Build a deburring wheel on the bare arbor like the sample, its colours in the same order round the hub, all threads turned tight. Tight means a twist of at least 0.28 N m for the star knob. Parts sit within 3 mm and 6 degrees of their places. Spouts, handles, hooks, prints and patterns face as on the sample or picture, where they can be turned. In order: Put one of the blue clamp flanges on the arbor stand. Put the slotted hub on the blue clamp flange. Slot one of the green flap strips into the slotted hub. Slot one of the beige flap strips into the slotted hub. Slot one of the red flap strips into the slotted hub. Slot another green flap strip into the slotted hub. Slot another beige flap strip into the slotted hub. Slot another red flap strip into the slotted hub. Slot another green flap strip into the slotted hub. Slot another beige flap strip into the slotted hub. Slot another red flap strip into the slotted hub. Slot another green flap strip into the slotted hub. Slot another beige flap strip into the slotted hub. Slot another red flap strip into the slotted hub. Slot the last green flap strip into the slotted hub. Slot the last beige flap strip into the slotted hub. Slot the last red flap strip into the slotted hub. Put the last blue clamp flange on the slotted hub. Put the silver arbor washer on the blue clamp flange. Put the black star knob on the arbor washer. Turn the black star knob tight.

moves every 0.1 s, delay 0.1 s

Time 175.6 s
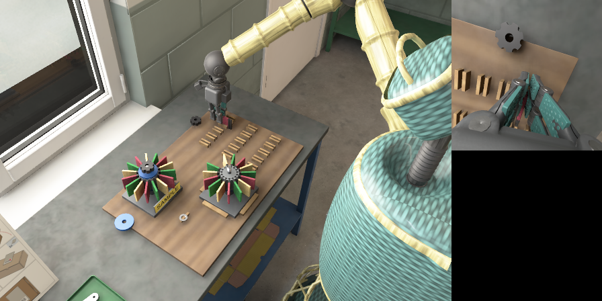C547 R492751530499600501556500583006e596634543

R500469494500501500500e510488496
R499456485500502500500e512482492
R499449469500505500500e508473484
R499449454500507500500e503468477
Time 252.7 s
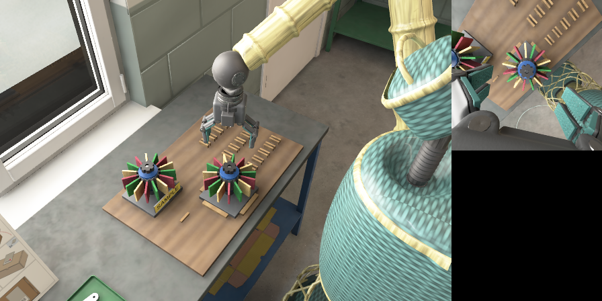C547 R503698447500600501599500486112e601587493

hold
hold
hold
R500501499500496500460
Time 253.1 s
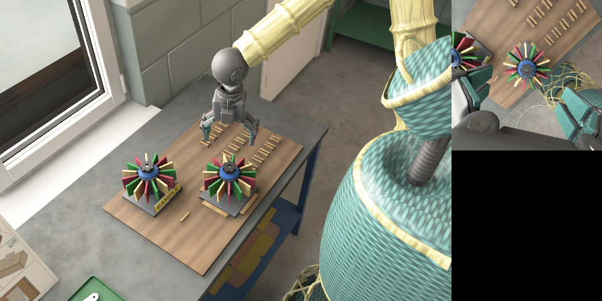C547 R503696447500600501599500486112e601587493

R500500497500490500460
R500500494500477500460e494511516
R500500491500464500460e490518526
R500501490500454500460e486523531
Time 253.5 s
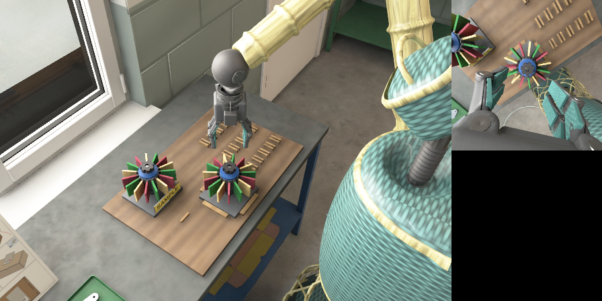C547 R503696445500600501599500511062e600589497

R500500488500449500460e484525532
R501500487500447499470e482527531
R500501487500446499500e481528528
R500502487499446500500e480529526
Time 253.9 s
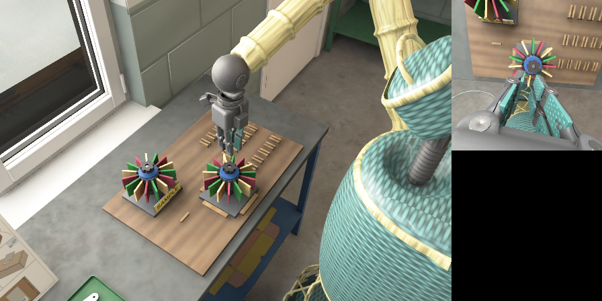C547 R503696440500600502564499577019e593599510

R500504486499445500500e478529524
R500512486499445500500e474531521
R500521487500446499500e471534518
R500530487500446499500e469537517
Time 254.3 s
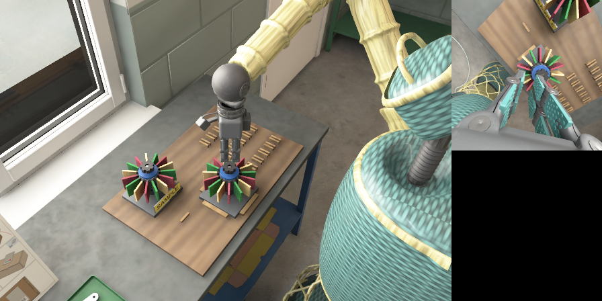C547 R503700434500600501488499599019e584612520

R501536487499445500500e467539515
R501540486499445500500e467540513
R501541487500446500500e468540510
R501537487500448500500e471539508
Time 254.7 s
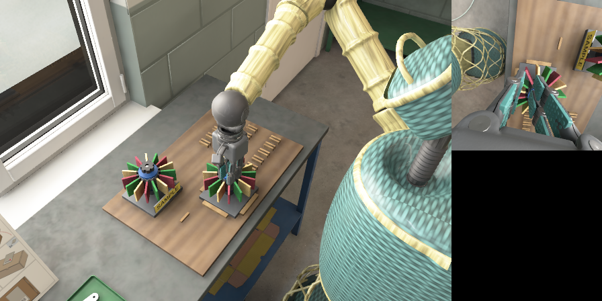C547 R503716429500600501420500560019e570628526

R500530488499453500500e475534506
R500520491499465500500e483524504
R500511495500478500500e491514502
R501505498500489500500
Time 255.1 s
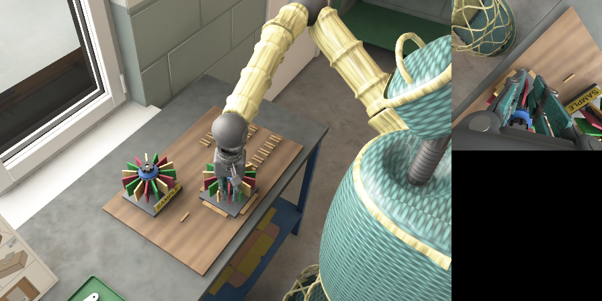C547 R503727424501600500400501503019e559642528

R500502499500496500500
hold
hold
hold
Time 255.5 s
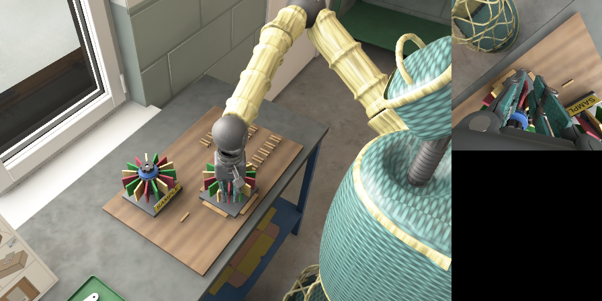C547 R504728424501600501400501496019e558644528

R501502499500500501500
R501505499
R500509499
R500513500501500500500
R500512500
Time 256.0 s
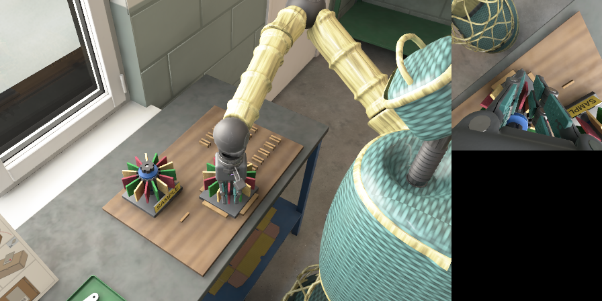C547 R504730424500600501400500496019e557644528

R500507499
hold
hold
R500500500500500500481
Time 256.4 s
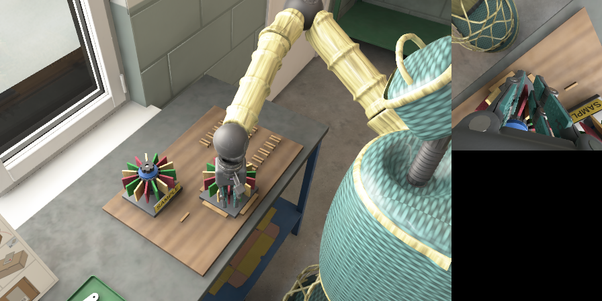C547 R504733424500600501400500496019e556645528

hold
hold
hold
R500500500500500500506
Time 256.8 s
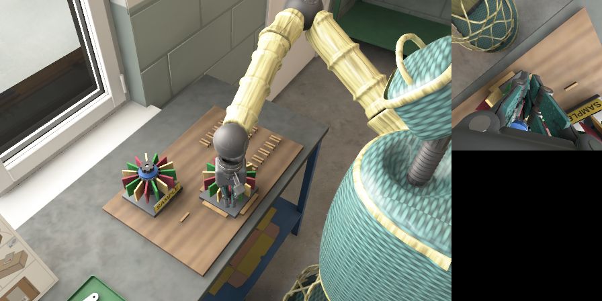C547 R504733424500600501400500496005e556645528

hold
hold
hold
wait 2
R500495500e501501502
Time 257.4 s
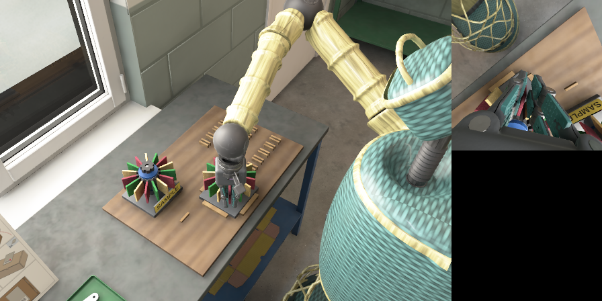C547 R504733424500600501400500496012e556645528

R500490500e503499503
R501480501500498500500e507493502
R503471502500494500500e512490503
R507471508500484500500e516495509
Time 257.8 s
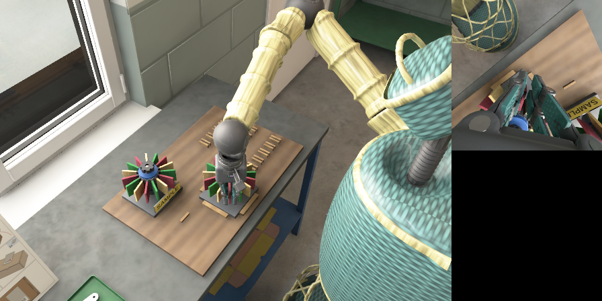C547 R504729424500600501400500495012e558644528

R512478514500473500506e519505517
R517487521500463500500e521516524
R521494524500456499500e523523528
R522498526500452499500e524526528
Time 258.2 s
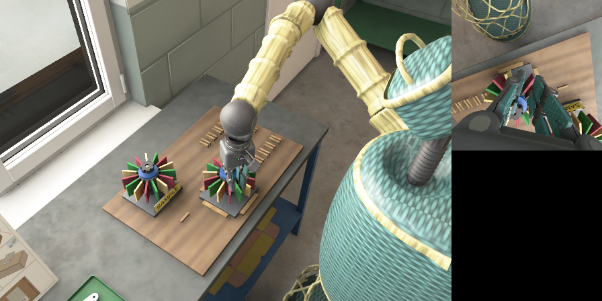C547 R509719430499600501409499459018e566646535

R522501526500450499500e525528527
R522502526500450499500e526528525
R522505525500451499500e526528523
R520512522500456499500e523529521
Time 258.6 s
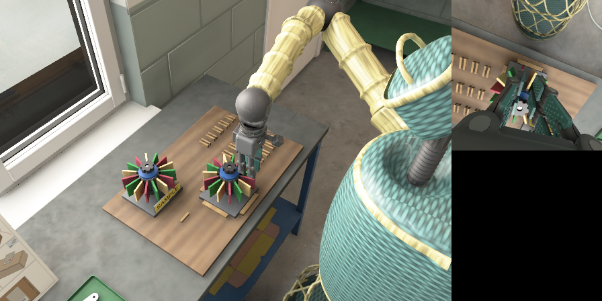C547 R518719441499600500459500409018e577657547

R515519518500465500500e518528516
R509519512500477500500
R505514506500488500500
R502508501
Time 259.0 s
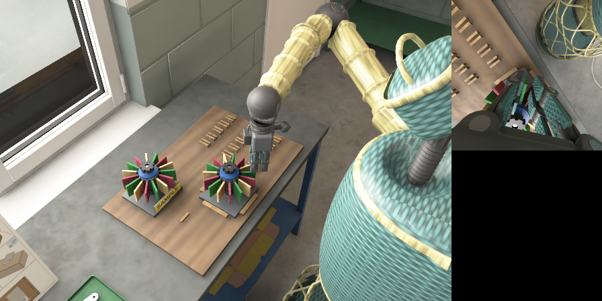C547 R525725449499600500510500400018e585669554

R500503500500499499500
hold
hold
hold
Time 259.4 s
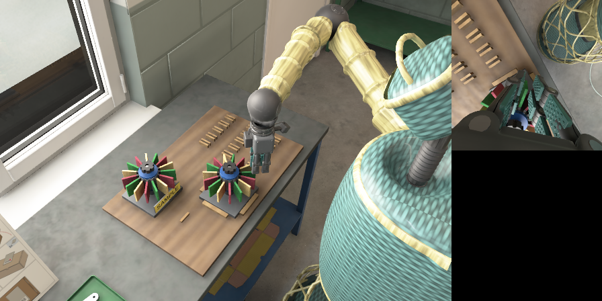C547 R525728450500600500514500401018e586670555

R500502499501500501500
R500505500
R501510500501500501500
R501513500
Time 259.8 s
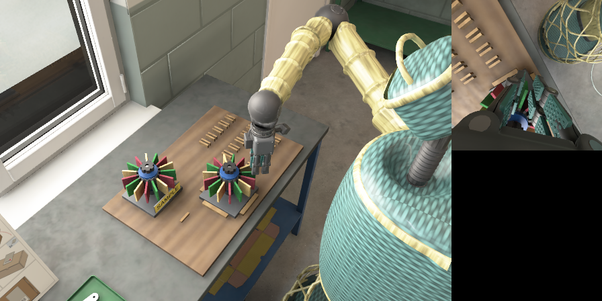C547 R525729450499600501514501401018e585670555

R500511500e497508500
R500507500e498508501
hold
R500501499
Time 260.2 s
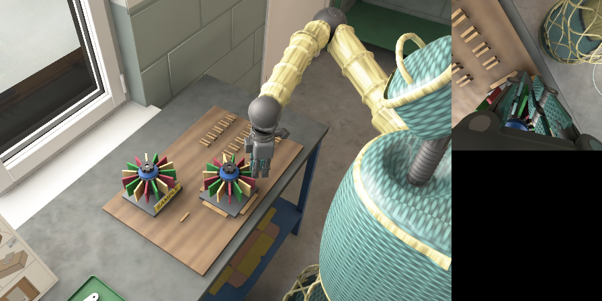C547 R525733450499600501514501401018e585673555

hold
R500500500500500500482
hold
hold
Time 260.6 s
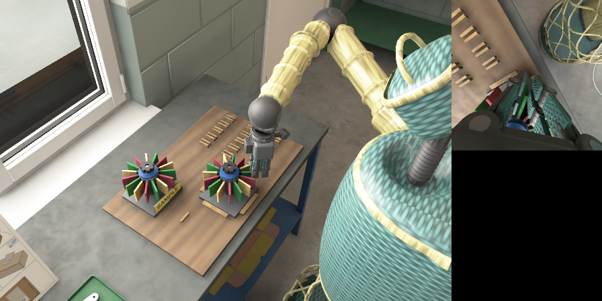C547 R525733450499600501514501401007e584673555

hold
R500500499500500500506
hold
hold
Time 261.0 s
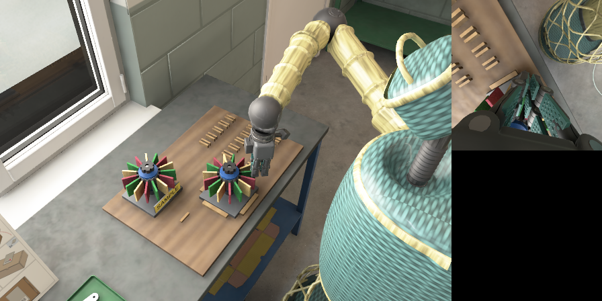C547 R525733450499600501514501401011e585673555

hold
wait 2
R499494500
R499487500
R498475499
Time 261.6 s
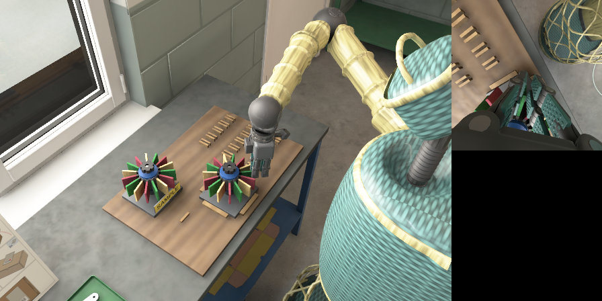C547 R525733450499600501514501401012e585672555

R495464499500500500540e500482494
R486457498500500499540e495479492
R478456497500500499540e489479489
R474457496500500499540e487478488
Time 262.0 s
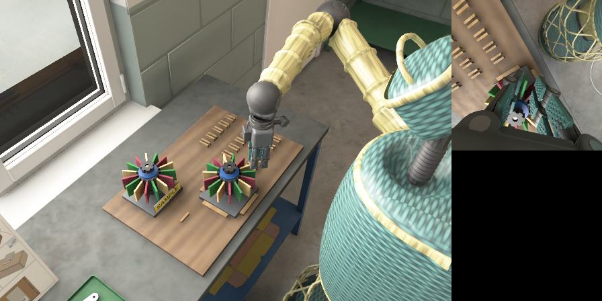C547 R523719449499600501514501401035e585665553

R475460496499500500524e487482488
R482471497
R490484499500500500500
R496493499
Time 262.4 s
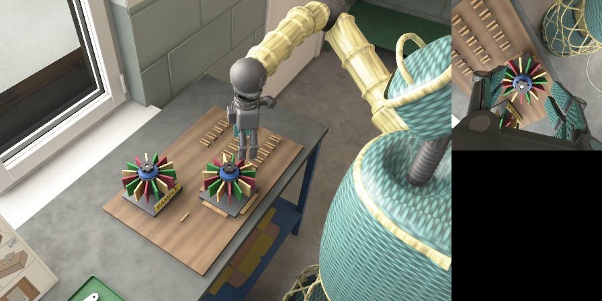C547 R513702448500600500514500401080e580657548

hold
hold
hold
hold
R499500499500504500460
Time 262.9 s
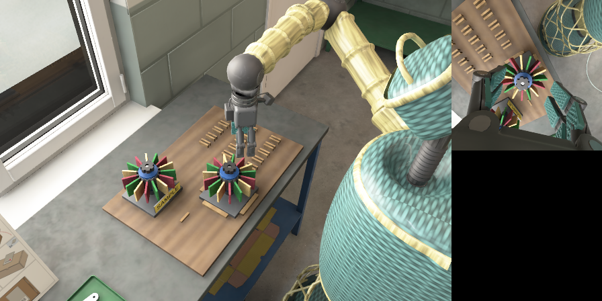C547 R512701448500600500514500401080e579656548

R497500496500510500460
R493500491500523500460e494488492
R489500486500536500460e490482487
R487501483500545500480e488478483
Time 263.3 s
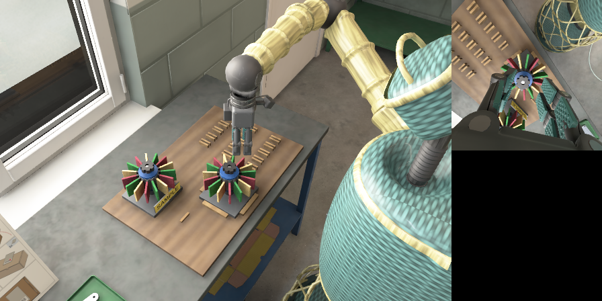C547 R511701446500600500497500400039e578653546

R486504481500549500500e488475481
R485513481500551500500e487476480
R485522481500552500500e485480480
R485530481500552500500e482484480
